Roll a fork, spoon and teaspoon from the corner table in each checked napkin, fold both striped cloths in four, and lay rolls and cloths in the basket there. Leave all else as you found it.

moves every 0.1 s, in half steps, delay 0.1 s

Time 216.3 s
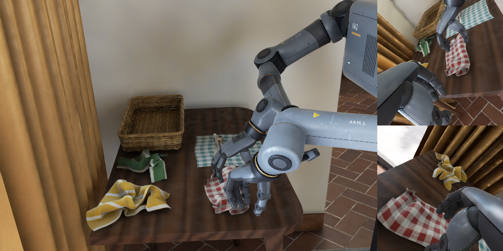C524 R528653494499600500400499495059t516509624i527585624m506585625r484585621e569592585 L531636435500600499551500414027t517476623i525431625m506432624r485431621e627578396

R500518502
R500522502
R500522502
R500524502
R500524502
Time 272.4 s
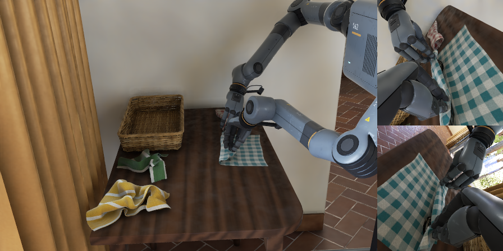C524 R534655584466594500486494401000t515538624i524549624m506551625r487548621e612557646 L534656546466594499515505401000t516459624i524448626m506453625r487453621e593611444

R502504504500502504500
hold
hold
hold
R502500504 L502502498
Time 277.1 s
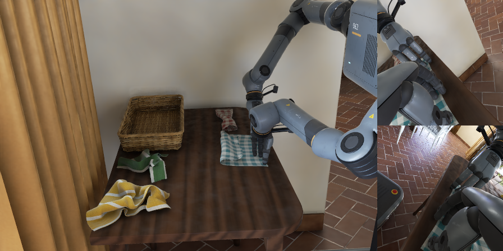C524 R563663583500600499498499400032t517523624i526571625m506571625r485571621e614556647 L559663540500600501488501401032t517477624i526429625m506429624r485429621e591606437

L498514498
Rt501500500 Lt499500500
Li500501500
Rt501505500i500497500m500497500r500498500 Lt499497500i500503500m500502500r500502500
R500510498t501506500i499494500m500495500r500496500 L498512502t499495500i499505500m500504500r500504500
R500510496m500495500r500496500 L498514504i499506500m500504500r500504500
R499512492t501507500i499494500m500494500r500496500 L497514506i499506500m500505500r500504500
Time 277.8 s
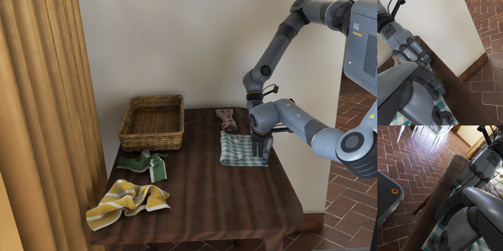C524 R563663583500600500498500400030t516523624i525569625m506569625r485569621e614557647 L559663541500600500488500401030t517478624i526431625m506431624r485431621e591607437

R499512490t501508499i499494500m500495500r500496500 L497514508t500494500i499506500m500504500r500504500
R499512490t501510499i499494500m500494500r500496500 L497514508t500493500i499506500m500505501r500504500
R497512492t501510499i499494500m500494500r500496500 L497514506i499506499m500505500r500504500
R497512494t501509499i499494500m500494500r500496500 L497514506t500491499i499506500m500505500r500504500
R497512494t501509499i499493499m500494499r500496500 Lt500490499i499505500m500506500r500504500
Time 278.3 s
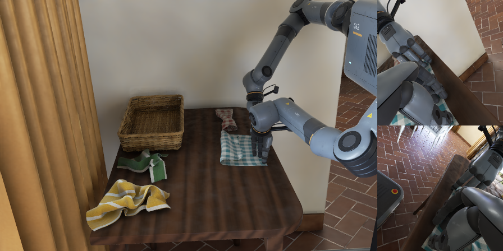C524 R563663582500600501498501400018t516525624i525559625m506560625r486562621e613557646 L559663542500600500488500401022t517478625i525440625m506438625r486437621e590607439

R497512494t501508499i499493499m500494499r500496500 L498514504t500489499i500505500m500505500r500504500
Rt500508499i499494499m500495500r500496500 L498514504i499506500m500506500r500504500
Rt500509499i500495499m500496500r500496500 L498514504t500489499i499506500m500506500r500504500
R500512496t500509499m500495500r500495500 Lt500489499i499506499m500506500r500504500
R500510496t500509499i500498500r500495500 Lt501489499m500506500r500504500
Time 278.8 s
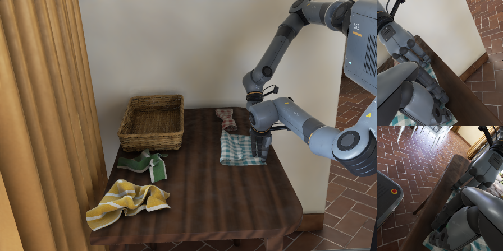C524 R563663581500600501498501400004t517530624i524550624m506551625r487556621e613558646 L558663543499600500488500401009t516474625i524449625m506447625r487444621e590607440

Rt500510499r500495500 Lt501488499r500505500
Rt501509499r500495500 L500512502t501488499r500505500
R500508498t501510499 Lt501488498m500501499r500505500
R500506498t501510499 L500510500t501487498
R500504498t501509498i500497499m500498499r500499500 L500508500t501489498i500501500m500502499
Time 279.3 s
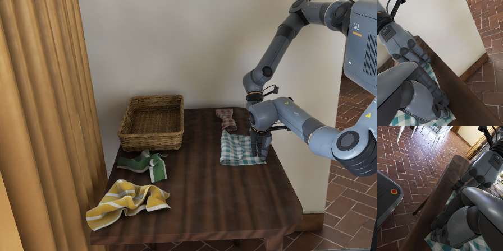C524 R563663581500600500498500400000t516535625i524549624m506548625r487549621e613558646 L558663543500600500488500401000t516468625i523453624m506452625r487451621e590607440

Rt502516495i499492497m500496498 L500506500t502482495i500506498m500504498
R500502500t503523491i499488495m500493497 L500504500t503475491i499510495m500506496
R500500500t503525490i499487494 Lt504473490i499512495m500507496
hold
Rm500493496 L500502500
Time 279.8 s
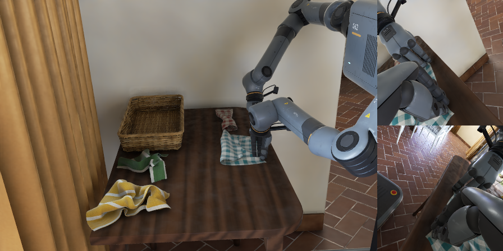C524 R563663580500600500498500400000t516539624i523547624m506548625r487548621e613557646 L558663543500600500488500401000t515463624i523454623m506451625r487453621e590607440

hold
hold
R498498500 L500500500
R498494500 L500496500
R498490500 L498490500
R498486500 L498486500
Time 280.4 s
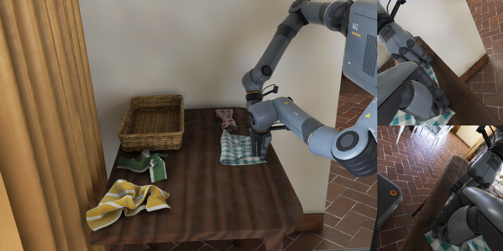C524 R563662580500600499498499400000t515540624i523547624m506549625r487548621e613557646 L558662543500600501488501401000t515462624i523454623m506451625r487453621e590607439

R498484500 L496484498
R496484500 L494484499
R494480501 L494480497
R492478501 L492478497
R494486501 L494486499
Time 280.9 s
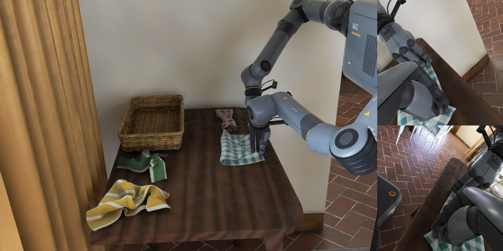C524 R561657581500600499498499400000t515540624i523547624m506549625r487548621e614554647 L557657543500600501488501401000t515462624i523454623m506451625r487453621e589605439

hold
hold
hold
R494484501500502500500 L494484499500498500500
R486466502 L488468499
R482460502 L484464500500498500500
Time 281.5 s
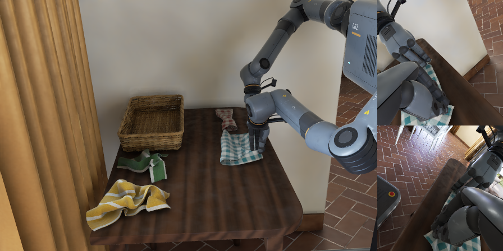C524 R560654581500600499498499400000t515540624i523547624m506549625r487548621e615552647 L555653543500600501489501401000t515462624i523454623m506450625r487453621e587603439

R482462502500502500500 L482466500498496500500
R478464503 L480468500498496500500
R476466503502502500500 L478468503
R474468503 L476472501500496500500
R470470501 L472474501500494500500
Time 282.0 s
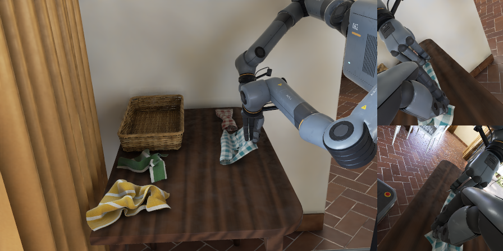C524 R555644582500600500496500400000t515540624i523547624m506549625r487548621e615549647 L551645543500600500491500400000t515462624i523454623m506450625r487453621e584601439

R466472502500502500500 L468474502500494500500
R464474504 L468476500500496500500
R466478504 L468480500500496500500
R468482502500502500500 L472486499500494500500
R470486501 L474488501
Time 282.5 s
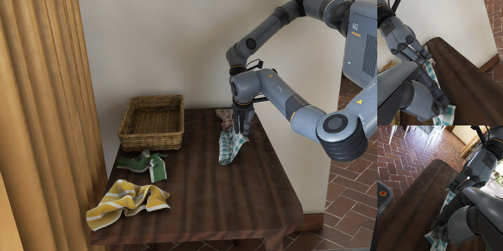C524 R545637582500600500495500400000t515540624i523547624m506549625r487548621e611550646 L541638543500600500496500400000t515462624i523454623m506450626r487453621e580597442

R472488501500502500500 L474490501500496500500
R474490503500502500500 L476490501
R474490503500504502500e485502496 L478492501498496500500
R476492501e487496495 L478494501
R478494501500502500500e487500495 L480496498500496502500
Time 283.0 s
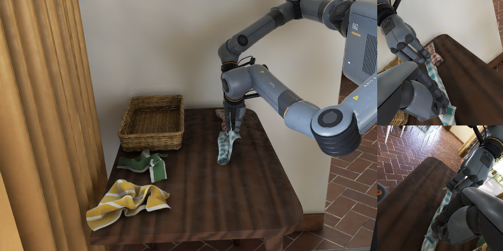C524 R538634583500600500493500400000t515540624i523547624m506550626r487548621e608551645 L535636544500600500499500400000t515462624i523454623m506450626r487453621e578595444

R480494500500502500500e485510496 L480496498
R480496502500502500500 L482496498500498500500
L490498499500498500500
hold
hold
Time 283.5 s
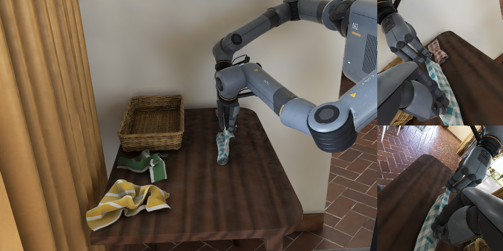C524 R533633583500600500491500400000t515540624i523547624m506550626r487548621e605552644 L530635544500600500502500400000t515462624i523454623m506450626r487453621e576594446

hold
R500500500
L500500500
hold
R494498501 L494500501
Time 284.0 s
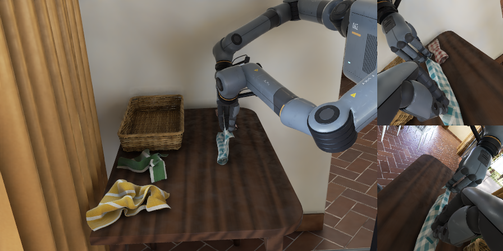C524 R533633583500600500491500400000t515540624i523547624m506550626r487548621e605552644 L531635544500600500502500400000t515462624i523454623m506450626r487453621e576594445

R484498500500500502500 L486500500500498498500
R478500501 L478500499500498496500
R474502501 L474502499500498496500
R474504501500500502500 L474504499500498496500
R474504501500500504500 L474504501500498496500
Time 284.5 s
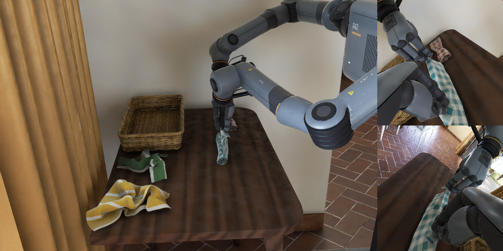C524 R528633583499600500491500400000t515540624i523547624m506550626r487548621e602554643 L526635544502600500503500400000t515462624i523454623m506450626r487453621e575593448

R472506501500500504500 L472506499500498496500
R470510501501498506500 L472512499500498496500
R472516501 L472516499500496496500
R474518501500498504500 L472516499
R474518501501498506500 L474516499500498498500
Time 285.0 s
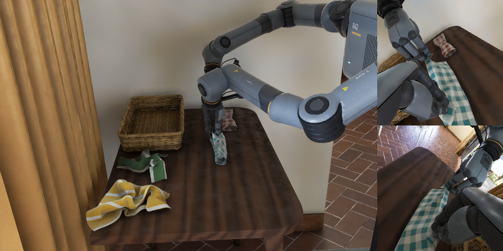C524 R520636583496600500493500400000t515540624i523547624m506550626r487548621e597560640 L518638544507600500505499400000t515462624i523454623m506450626r487453621e572591455

R476518503 L476518499500498498500
R478522503500500504500 L478520499500498498500
R480524502501500506500 L478524499500498498500
R482526500501498506500 L480524498500498498500
R484526502500498504500e487512489 L484524500500498498500
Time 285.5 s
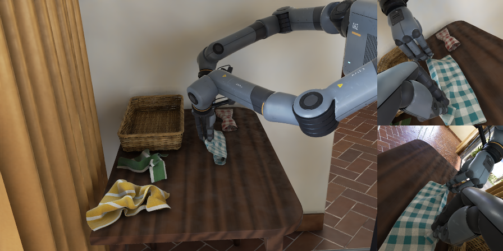C524 R514641584491600500494499400000t515540624i523547624m506550626r487548621e594564638 L512643544509600500506499400000t515462624i523454623m506450626r487453621e571590459

R486528502500500504500e489510491 L486526500500498498500
R486528500500500504500 L486528500500498498500
R488530501500500504500 L488528499500498496500
R490530501500500504500 L488528499
R494530501500500504500 L492528499
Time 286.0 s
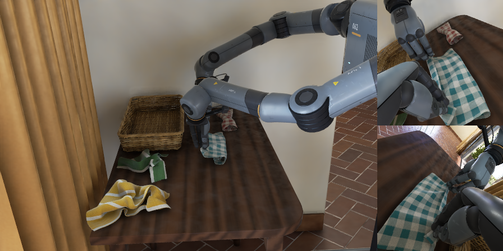C524 R509649584488599500495499400000t515540624i523547624m506550626r487548621e590568635 L508651544513599500508499400000t515462624i523454623m506450626r487453621e570590466

R494526501 L494524499498498500500
R496522500 L496520498
R498520500 L496518498500500500500
R500516500 L496514498
L498506498
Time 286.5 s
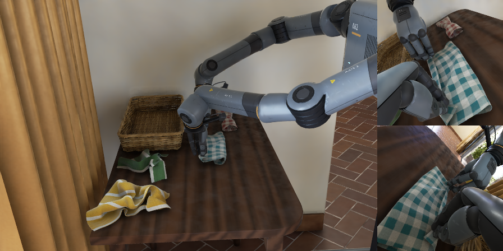C524 R508657584486599500495499400000t515540624i523547624m506550626r487548621e589572633 L507658544514599500509499400000t515462624i523454623m506450626r487453621e571590471

hold
hold
hold
hold
hold
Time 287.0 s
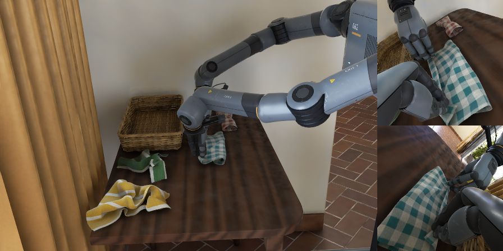C524 R508658584486599500495499400000t515540624i523547624m506550626r487548621e589573632 L507658544514599500509499400000t515462624i523454623m506450626r487453621e571590472

hold
hold
hold
hold
hold
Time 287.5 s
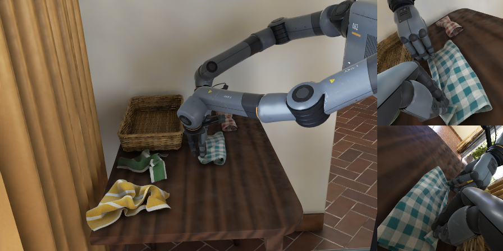C524 R508658584486599500495499400000t515540624i523547624m506550626r487548621e589573632 L507658544514599500509499400000t515462624i523454623m506450626r487453621e571590472

hold
hold
hold
hold
R506482499500500498500 L506484499500500502500
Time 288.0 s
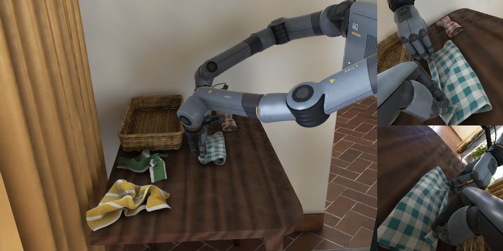C524 R508658584486599500495499400000t515540624i523547624m506550626r487548621e589573632 L507658544514599500509499400000t515462624i523454623m506450626r487453621e571590472

R512464501500500496500 L514466500500500504500
R516456500500502496500 L520458498500500504500
R520456498499502494500e510468515 L524460497500502504500e501498458
R524456497501500494500 L524462499498502504500
R526458499501502494500 L526462501500502504500
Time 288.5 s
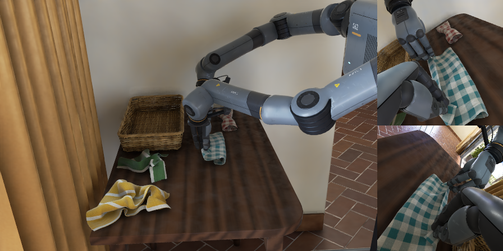C524 R512649584489599500494499400000t515540624i523547624m506550626r487548621e591568635 L510650544510599500508499400000t515462624i523454623m506450626r487453621e571591463

R530462500499502494500 L532462500500504502500
R534466498499502494500 L534466498500504502500
R538472498499502494500 L538474500500504504500
R542478499499500494500 L542480499501504506500
R546484499499500494500 L546484499501504506500
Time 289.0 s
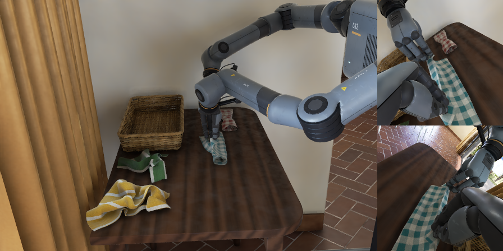C524 R521638583495600500492500400000t515540624i523547624m506550626r487548621e599559641 L520640544505600500505499400000t515462624i523454623m506450626r487453621e574593452

R548488498499500494500 L546488499501504506500
R548492498499500494500 L548494500498504504500
R548498498 L548496500498504504500
R548506498500498498500 L548502498500506502500
R548512498 L548508498500506500500
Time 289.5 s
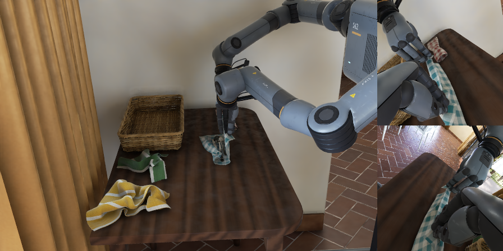C524 R533636583499600500492500400000t515540624i523547624m506550626r487548621e605554644 L531638544500600499502499400000t514461624i523455623m506450626r487453621e577595446

R546514499500498498500 L546514499500506500500
R546518499 L544518499500504500500
R544522499500498500500 L542522499500504498500
R542526499 L540522499500504498500
R540530497500498500500 L538526500500504500500
